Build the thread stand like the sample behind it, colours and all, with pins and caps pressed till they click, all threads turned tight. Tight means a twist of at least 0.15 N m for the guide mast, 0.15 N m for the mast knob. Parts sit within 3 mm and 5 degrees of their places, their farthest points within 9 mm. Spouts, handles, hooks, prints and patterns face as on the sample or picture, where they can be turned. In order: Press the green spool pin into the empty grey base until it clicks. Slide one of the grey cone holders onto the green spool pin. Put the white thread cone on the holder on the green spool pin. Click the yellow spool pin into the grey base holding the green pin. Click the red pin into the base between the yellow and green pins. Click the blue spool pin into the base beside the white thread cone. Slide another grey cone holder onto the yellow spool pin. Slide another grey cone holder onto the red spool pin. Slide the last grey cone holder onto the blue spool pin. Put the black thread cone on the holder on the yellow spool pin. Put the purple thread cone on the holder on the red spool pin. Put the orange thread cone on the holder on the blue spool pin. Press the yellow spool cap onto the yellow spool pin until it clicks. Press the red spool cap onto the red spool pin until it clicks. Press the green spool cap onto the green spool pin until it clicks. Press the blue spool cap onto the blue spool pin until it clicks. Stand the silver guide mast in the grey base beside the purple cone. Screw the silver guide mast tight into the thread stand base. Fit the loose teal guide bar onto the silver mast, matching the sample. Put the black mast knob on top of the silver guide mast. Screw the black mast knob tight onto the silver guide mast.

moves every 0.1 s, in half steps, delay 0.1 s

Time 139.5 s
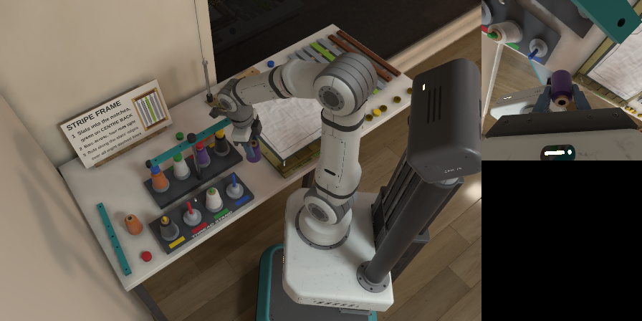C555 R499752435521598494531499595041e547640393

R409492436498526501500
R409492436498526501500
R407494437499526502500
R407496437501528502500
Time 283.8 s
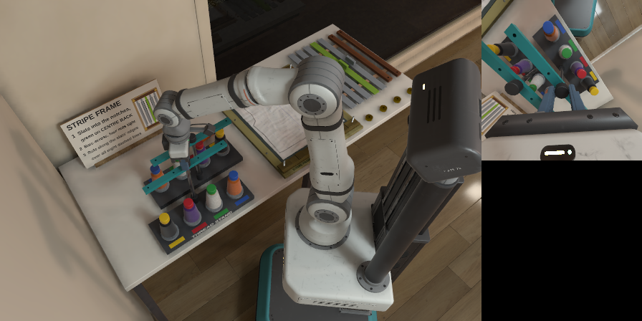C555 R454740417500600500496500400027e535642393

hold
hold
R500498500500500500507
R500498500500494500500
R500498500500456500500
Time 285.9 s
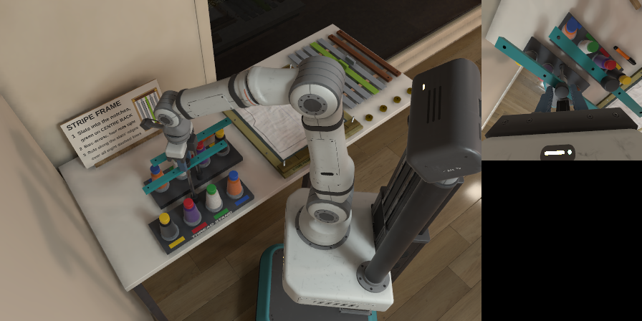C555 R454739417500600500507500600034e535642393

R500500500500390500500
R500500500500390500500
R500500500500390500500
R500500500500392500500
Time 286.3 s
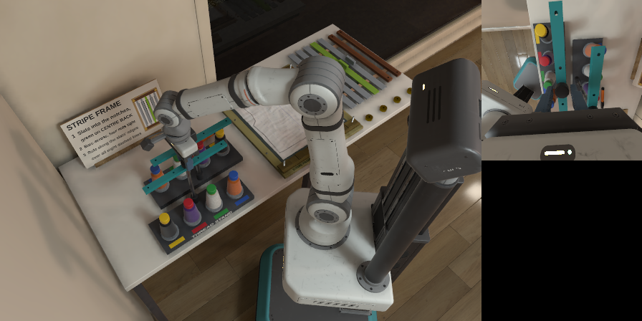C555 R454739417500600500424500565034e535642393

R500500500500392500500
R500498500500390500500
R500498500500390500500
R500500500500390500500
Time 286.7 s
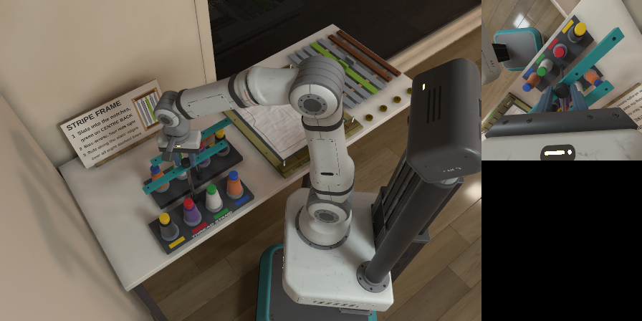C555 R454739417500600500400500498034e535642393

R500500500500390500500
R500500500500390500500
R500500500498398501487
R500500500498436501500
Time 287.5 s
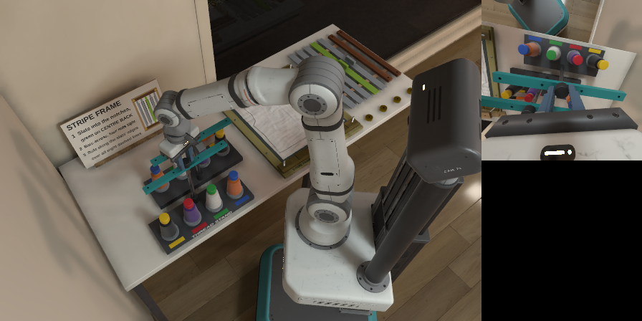C555 R454740417500600500424500435027e535642393

R500500500500608500500
R500500500501608498500
R500500500499608498500
R500500500500608500500
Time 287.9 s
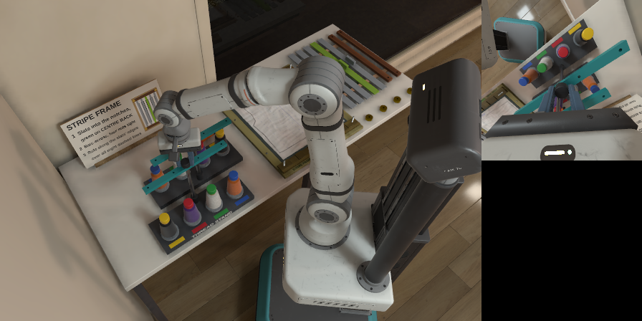C555 R454740417500600500401500511026e535642393

R500500500502608499500
R500500500501606498500
R500500500500606500500
R502500499500608500500
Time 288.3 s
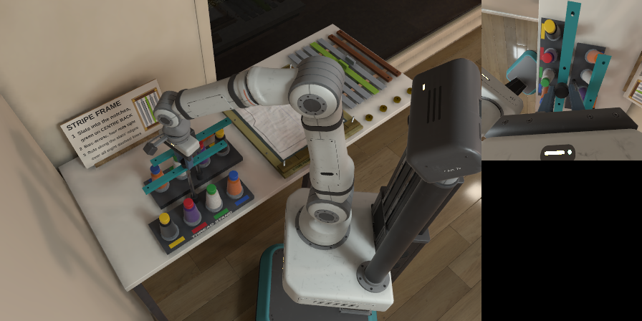C555 R454740417500600500431500573026e535642393

R500500500500608500500
R500500500500608500500
R500500500500608500500
R500500500500608500500
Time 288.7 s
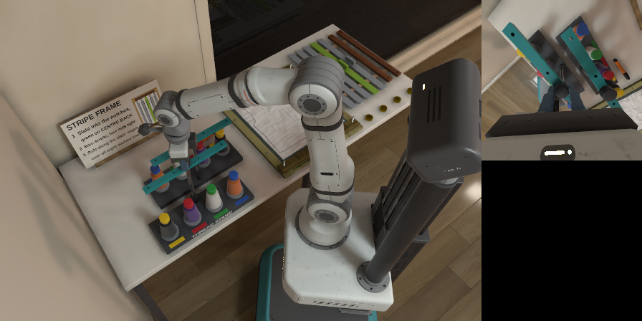C555 R454740417500600500506500600026e535642393

R502500499500608500500
R502500499500608500500
R500500500500608500500
R500500500502608499500
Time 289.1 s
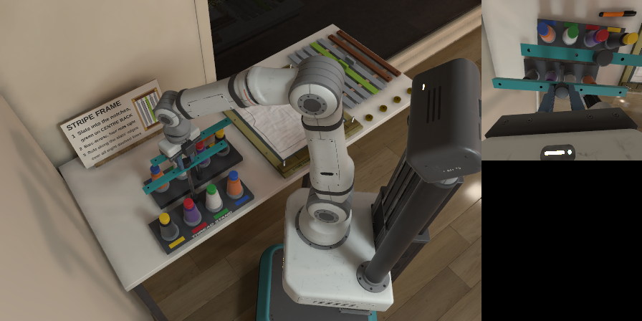C555 R454740417500600500583500556026e535642393

R500500500502606499500
R502500499500606500500
R500500500499608498500
R500500500499608498500
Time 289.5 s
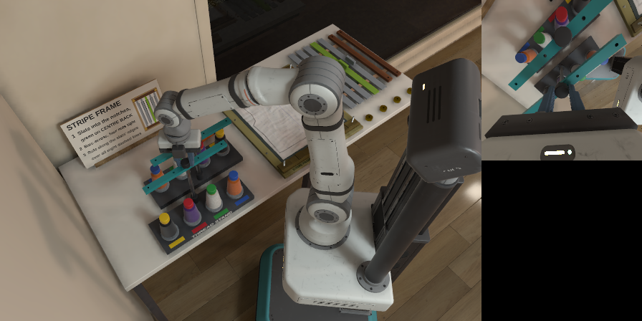C555 R454740417499600500599501489026e535642393

R502500499500604500500
R500500500500584500500
R500500500500564500500
R500500500500556500500
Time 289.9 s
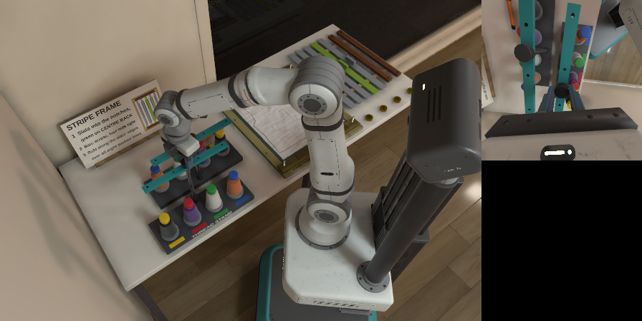C555 R454740417500600500570500429026e535642393

R500500500500552500500
R500500500500532500500
R500500500500512500500
hold
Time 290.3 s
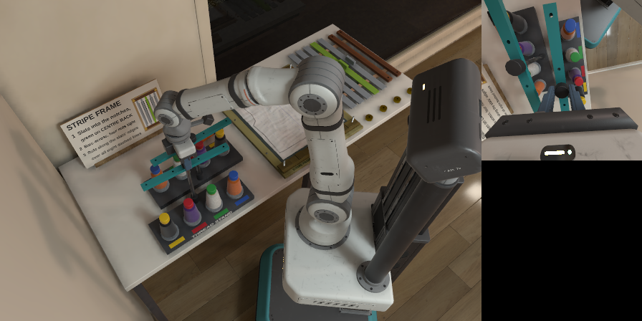C555 R454740417500600500547500412027e535642393

hold
R500500500500502500510
R500500500500502500506
hold
hold
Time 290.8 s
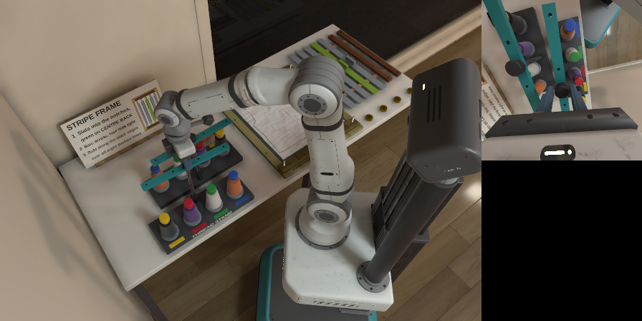C555 R454740417500600500546500411033e535642393

R500494500500502500506
R500484500
R504466499500500500540
R510448497500500500540
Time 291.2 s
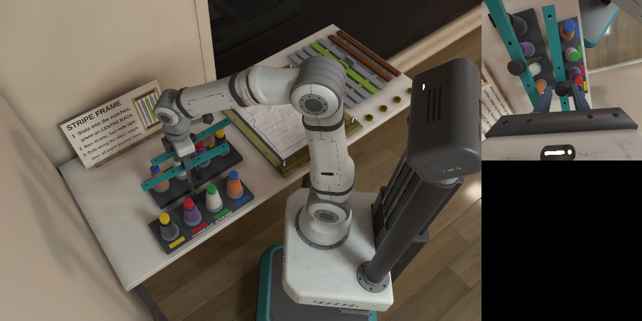C555 R454737417500600500546500411043e536642393

R519434495500500500533
R533428491
R537434490
R531444491
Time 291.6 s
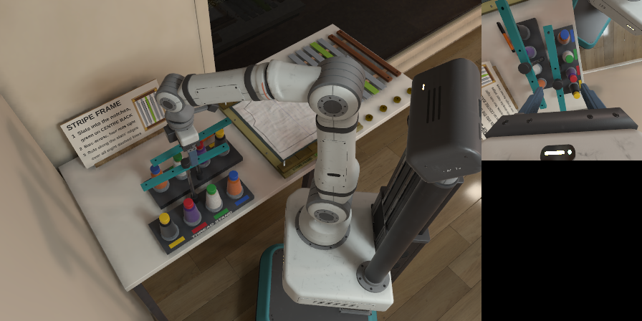C555 R461721415499600500546500411080e547640389

R521458494
R513472496
R506486498
R502496499
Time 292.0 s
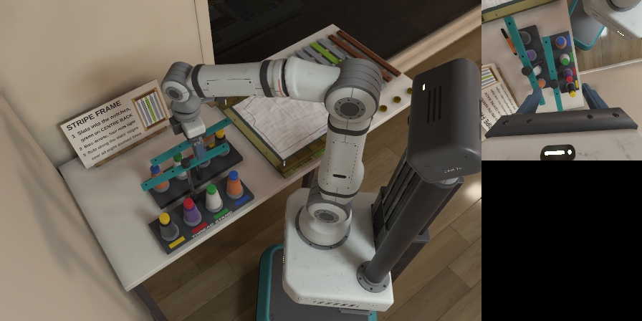C555 R464715415499600500546500411080e552640388

hold
hold
R501510502500500500460
R502524508500498500500
R504546515
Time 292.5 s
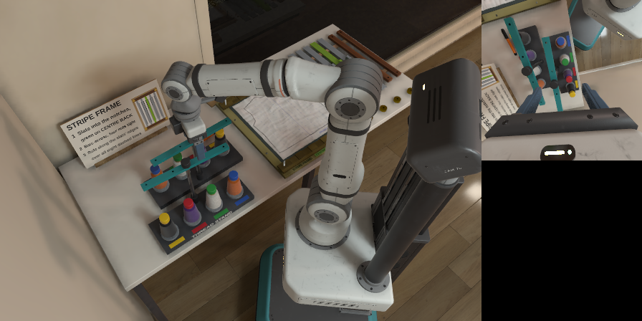C555 R464716415500600500546500411073e551640388

R507564523500496500500
R509572533500494500500
R510570537500492500500
R509558531
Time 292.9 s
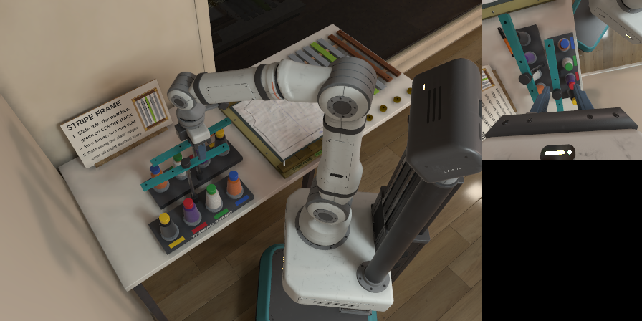C555 R466730421500600500549500413040e547640390

R506546521502496499500
R503536510
R501532504
R501526502
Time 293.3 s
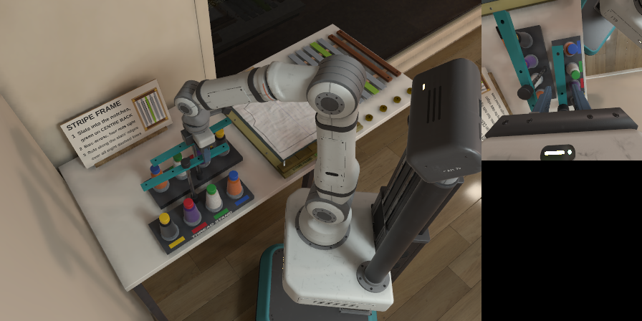C555 R467740424500600500551500414040e543641392

R500520500
R502510499
hold
hold
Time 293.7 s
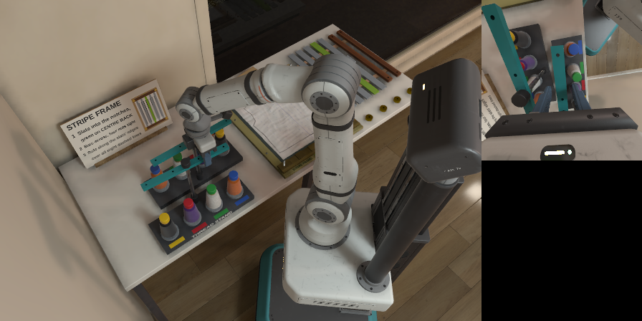C555 R467744425500600500551500414040e542641392

R500500500500500500460
hold
hold
hold
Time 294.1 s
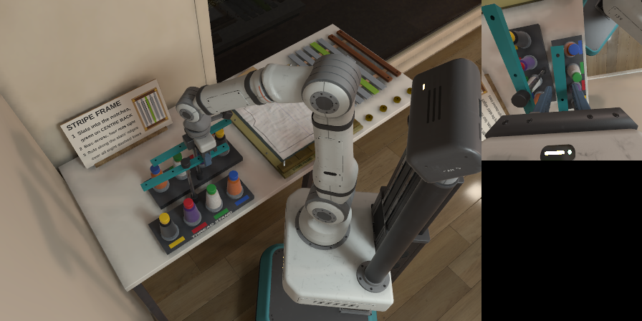C555 R467744425500600500551500414034e542641392

hold
hold
hold
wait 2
R498498501500496500500
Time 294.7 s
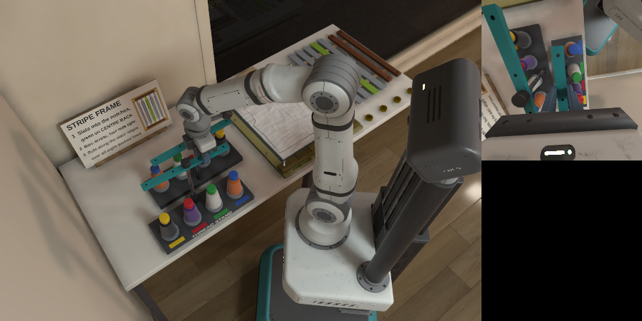C555 R467744425500600500551500414019e542641392

R497498503500492500500
R497498505498488501500
R497498505500488500500
R497498503500492500500
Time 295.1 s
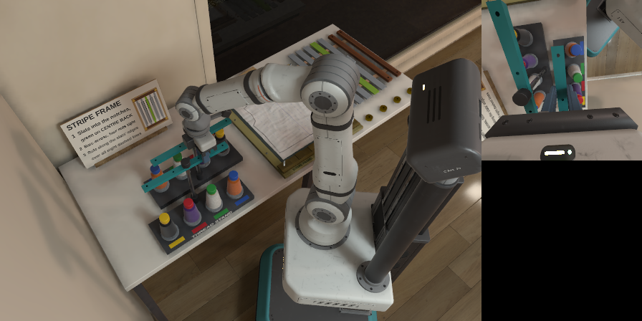C555 R466744426500600500557500418019e541641393

hold
hold
R500498500500500500510
R500498500500500500506
hold
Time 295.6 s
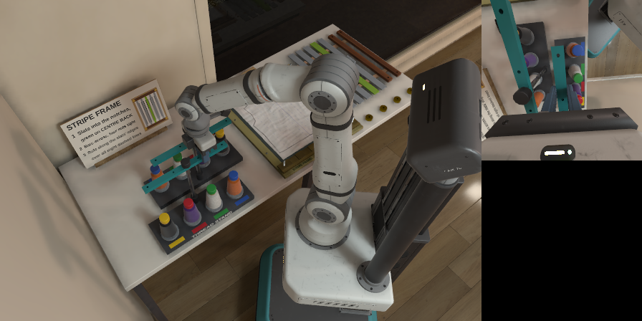C555 R466744426500600500558500418019e541641393

R500500500
R500500500500500500509
R500490500
R500476500
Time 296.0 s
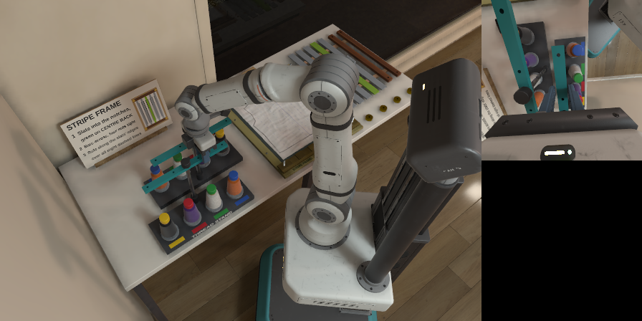C555 R466743426500600500558500418029e542641393

R500464500
R502458499500500500540
R504462499500500500540
R509466495500500500537
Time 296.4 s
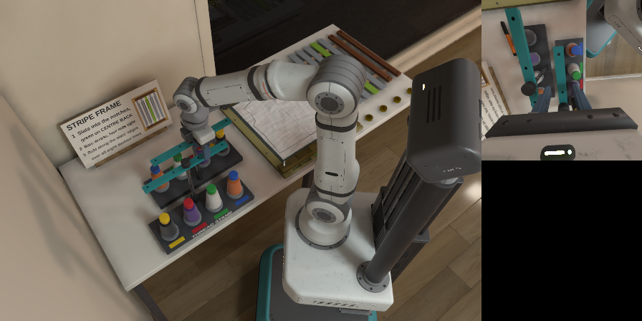C555 R466735426500600500558500418051e545640391

R522460490
R534448486
R535444486
R528450488
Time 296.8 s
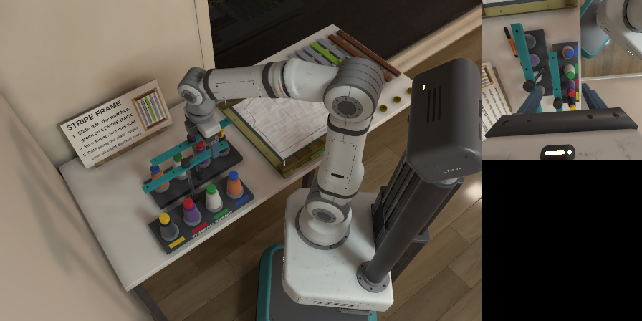C555 R473724423500600501558501418079e555640387

R518464491
R511478495
R504490499
hold
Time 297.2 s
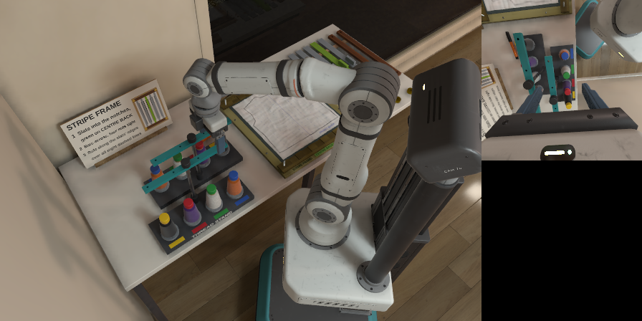C555 R475719422500600500558500418079e559640385

hold
hold
hold
hold
